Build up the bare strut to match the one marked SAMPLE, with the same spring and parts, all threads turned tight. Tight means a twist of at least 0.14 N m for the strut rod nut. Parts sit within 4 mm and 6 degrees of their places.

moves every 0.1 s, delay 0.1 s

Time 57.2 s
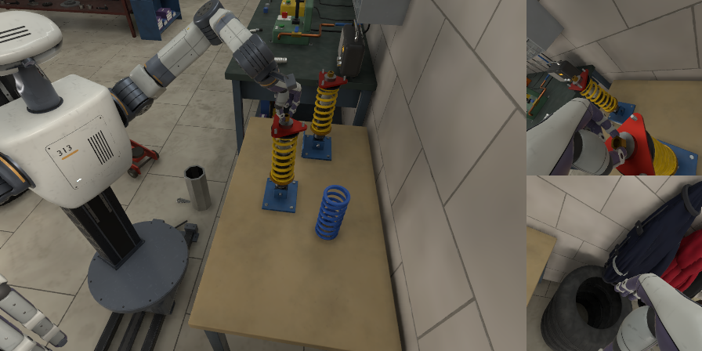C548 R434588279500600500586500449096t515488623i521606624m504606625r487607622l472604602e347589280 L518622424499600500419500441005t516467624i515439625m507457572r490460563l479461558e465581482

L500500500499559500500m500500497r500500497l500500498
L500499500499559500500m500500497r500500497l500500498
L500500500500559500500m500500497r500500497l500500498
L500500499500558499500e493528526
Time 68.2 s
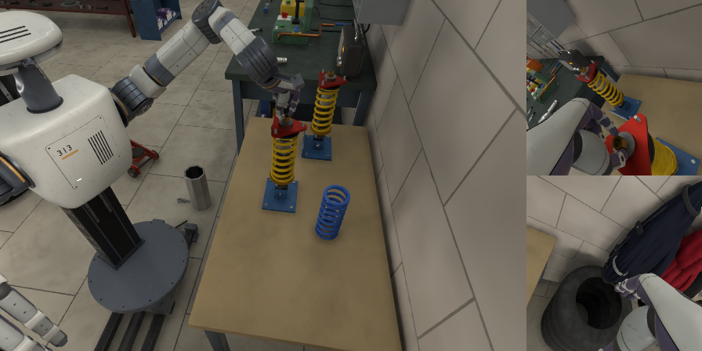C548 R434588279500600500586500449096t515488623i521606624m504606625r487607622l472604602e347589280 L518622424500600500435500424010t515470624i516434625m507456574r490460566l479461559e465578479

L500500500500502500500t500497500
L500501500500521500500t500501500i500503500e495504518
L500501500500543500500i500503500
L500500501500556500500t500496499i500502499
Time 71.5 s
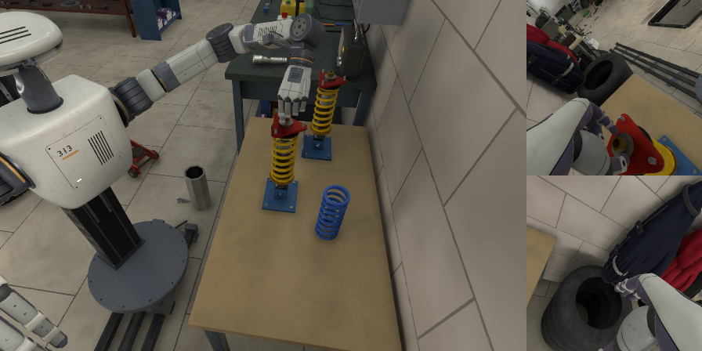C548 R434588278500600500586500449096t515488623i521606624m504606625r487607622l472604602e347589280 L518623424500600501522499597019t515477624i516430626m506457572r490460562l478461555e469600495

L499500499499440499500r500500502l501499503e479503529
L500500499499440499500r500500502l501500502
L500499500499440499500r500500502
L500499499500439499500r500500502e495483497
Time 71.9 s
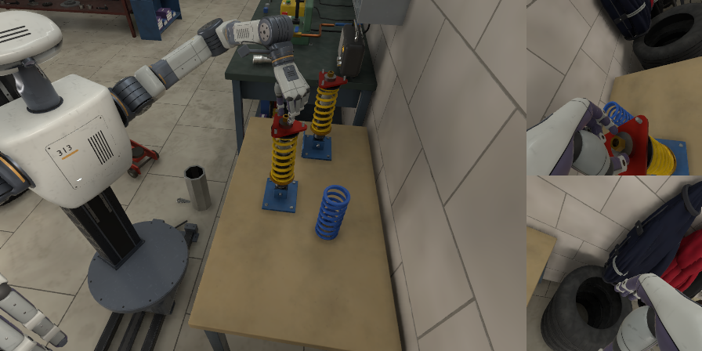C548 R434588278500600500586500449096t515488623i521606624m504606625r487607622l472604602e347589280 L518623424499600501446499584018t516476624i516430626m506457574r490460564l479460559e461601506

L500500499500439500500l500501501
L500500499500438500500
L501500500500437500500
L501500500501437500500
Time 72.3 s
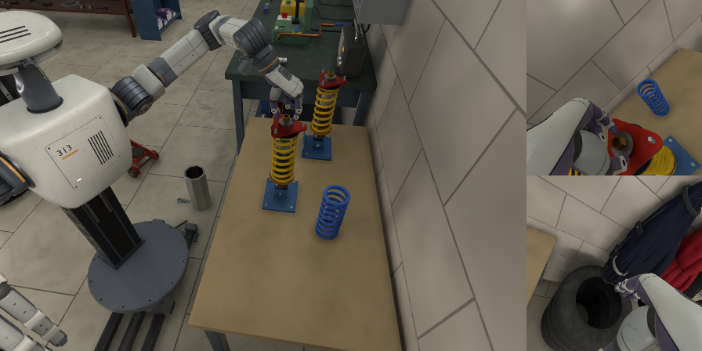C548 R434588279500600500586500449096t515488623i521606624m504606625r487607622l472604602e347589280 L518623423499600499402499520018t516476624i516430626m506457574r490460566l478461560e460593503

L501500500501437500500
L500500499501438500500e510470445
L500500499501438501500
L499500499502455501500
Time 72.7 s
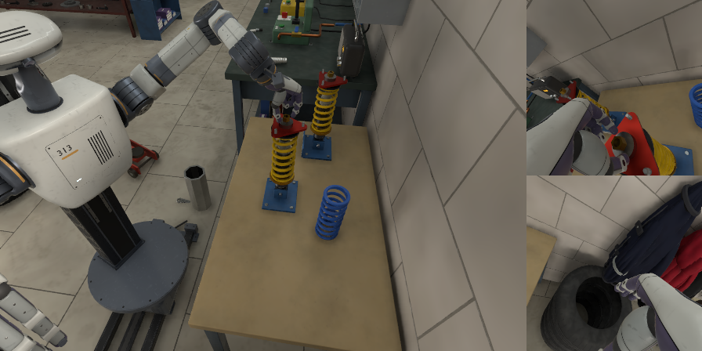C548 R434588279500600500586500449096t515488623i521606624m504606625r487607622l472604602e347589280 L518622424500600499419499442018t516476624i516430626m506457574r490460566l478461560e465582486

L499500499502478501500
hold
hold
hold
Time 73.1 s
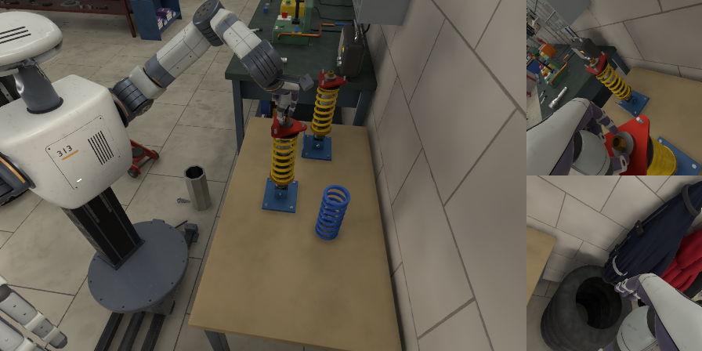C548 R434588278500600500586500449096t515488623i521606624m504606625r487607622l472604602e347589280 L518622423500600500448500415018t516476624i516430626m506457574r490460566l478461560e467578475

L500501500500500500500t499495500i499505500
L500501500500499500500
Lt500495500i500506500
L500500500500499500500t500496500i500506500
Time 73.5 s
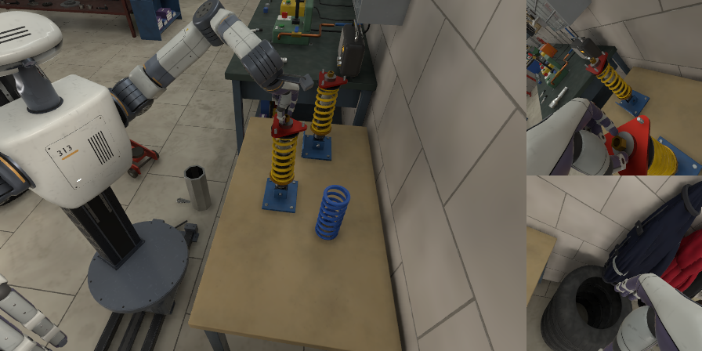C548 R434588278500600500586500449096t515488623i521606624m504606625r487607622l472604602e347589280 L518622423500600500448500414013t515473624i515433626m506457574r490460566l478461560e467579475

Lt500496500i501506500
L500500500500499500500t500496500i501507500
Lt500500499i500503499
L500500500500503500500t501492497i502511496m500499499r500500499l501500499
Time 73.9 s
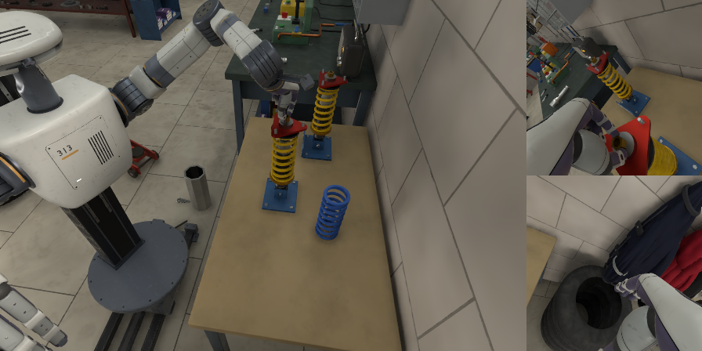C548 R434588279500600500586500449096t515488623i521606624m504606625r487607622l472604602e347589280 L518622424500600500449500414007t515469625i515438626m506457574r490460566l478461560e467578475

L500500500500523500500t502483495i503518493m500500497r500500497l501500497e494501519
L500500500500545500500t502477492i504523490
L499499500499559500500m500500497r500500497l501500497
L499500500499563500500m500500497r500500497l501500497e489527554
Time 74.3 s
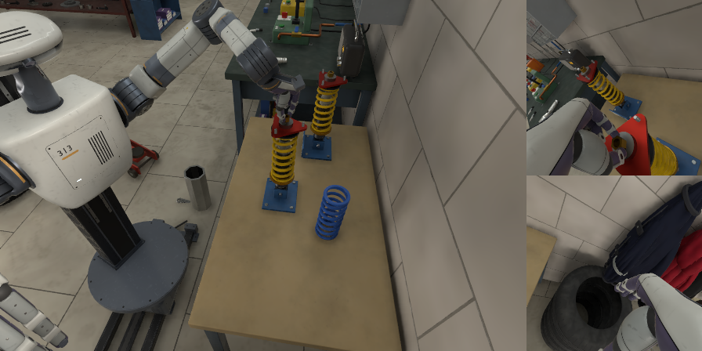C548 R434588278500600500586500449096t515488623i521606624m504606625r487607622l472604602e347589280 L518623424500600500428500430005t515468624i515439626m506457572r490460564l479461558e465579481

L500500500500563500500i504523491m500500497r500500497
L499499499500563500500m500500497r500500497l500500498
L499500500500562500500m500500497r500499497l500500498
L499500500499562500500e494532527
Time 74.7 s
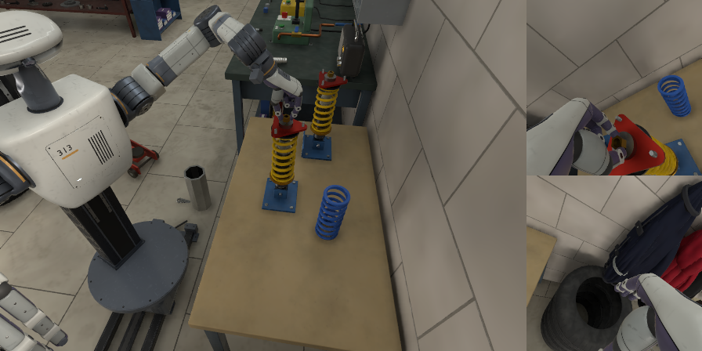C548 R434588279500600500586500449096t515488623i521606624m504606625r487607622l472604602e347589280 L518623424500600501400500505005t515467624i515439626m506456568r490460560l479461554e461591500

L500500500499560500500t503480493i504524490m500500497r500499498l500499498
L500499500499560500500
L499500499499560501500
L498499499500561501500t509481493i493521490m500499498r499499499l500499499
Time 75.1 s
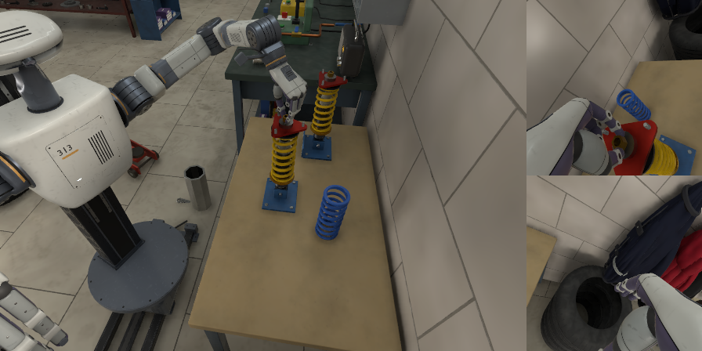C548 R434588279500600500586500449096t515488623i521606624m504606625r487607622l472604602e347589280 L519623424500600501434500575001t511466623i527443625m506456565r490459557l479460552e460601507

L498499499500562501500t513481493i492520490
L499499500500562500500t515481493r500499499l500499499
L502500501499563500500i503521491r500498499l500499499
L501500500500563501500e526491445
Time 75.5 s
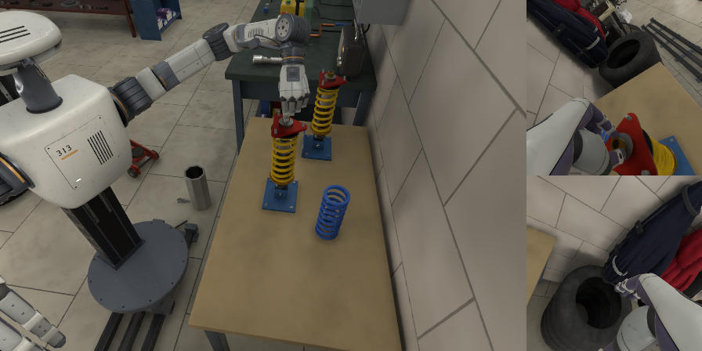C548 R434588278500600500586500449096t515488623i521606624m504606625r487607622l472604602e347589280 L518623423501600501508499600005t515468624i515440625m506455563r490459556l478459551e468602498

L499500500500547501500t502479492i504522491
L498499500500525500500
L498499501500507500500t498480493
hold
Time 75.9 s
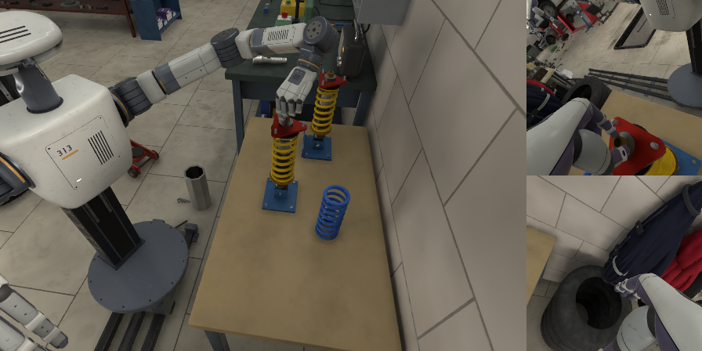C548 R434588278500600500586500449096t515488623i521606624m504606625r487607622l472604602e347589280 L519623423500600500565500576005t521467624i515440625m506455563r490457556l478458550e475600483

hold
L499500501t500486496i503515495
L499500501501498500500t501496499i501504499
Lt501501500i500498500
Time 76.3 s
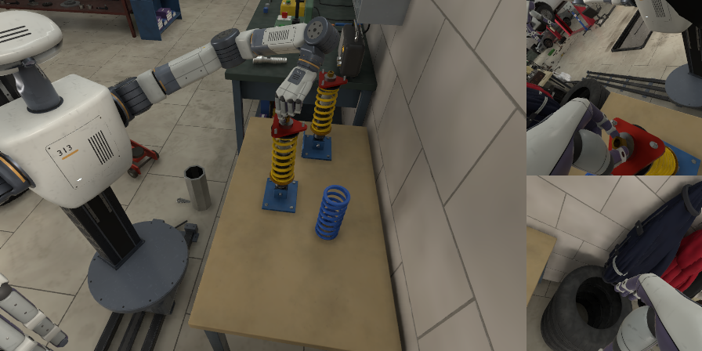C548 R434588278500600500586500449096t515488623i521606624m504606625r487607622l472604602e347589280 L519623423500600500566500575006t519468624i515439626m506455563r490457556l478458550e475600482

L499500501500498500500t501503500i499496500
L500500501500498499500t500506500i499493500m500500501r500501501l500500501
L500500500500495499500t498508500i500492500m500501505r500502504l500501503
L500500500500477500500t497505500m500501504l501503504
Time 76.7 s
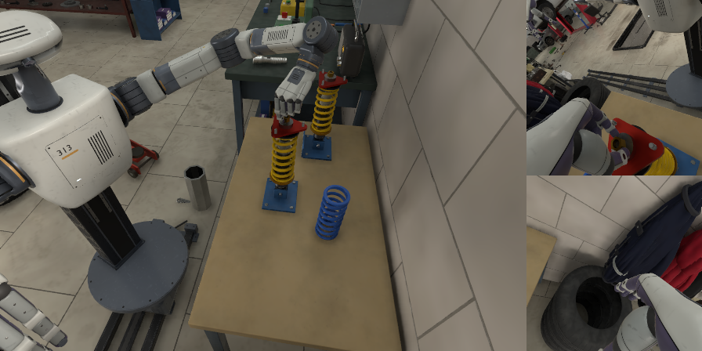C548 R434588279500600500586500449096t515488623i521606624m504606625r487607622l472604602e347589280 L518623424500600500565500576012t519472624i515435626m506455563r490457556l478458551e475600483

L500500500500458500500t497502500i500498500m500501507r500501506l500501504e483504539
L500499502500444500500m500500506r500501505l500500502
L499499501499442500500m500500506r500501504l501500502
L499499500499441499500t499500500m500500502r500500502l501500502e476505538
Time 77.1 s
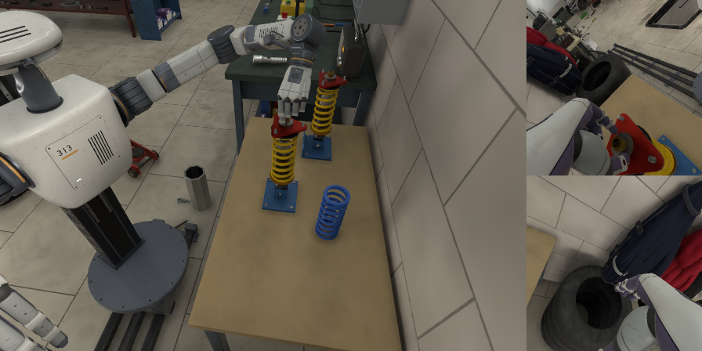C548 R434588278500600500586500449096t515488623i521606624m504606625r487607622l472604602e347589280 L518623424500600501525499597019t516477624i515429626m506457571r490460563l478460555e470601494

L500500499499441499500m500500502r500500502
L500500499499442499500l500500502
L500500500499442499500
L500500499499442499500e494487501
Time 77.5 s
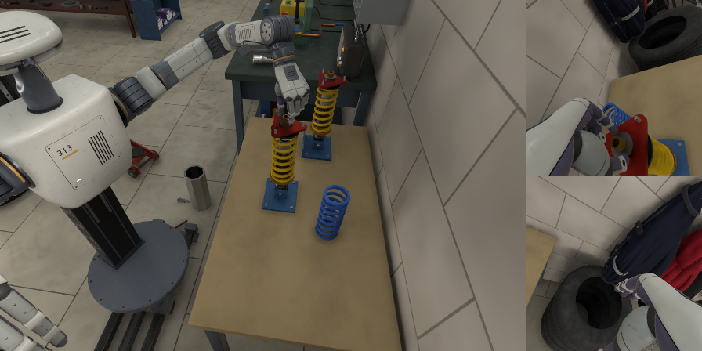C548 R434588278500600500586500449096t515488623i521606624m504606625r487607622l472604602e347589280 L518623424500600501450499587019t515477624i515429626m507457574r490460566l479460558e462603506

L500499499500441500500l500500501
L500499499500442500500
L500500499500441500500e507469472
L500500500500441500500
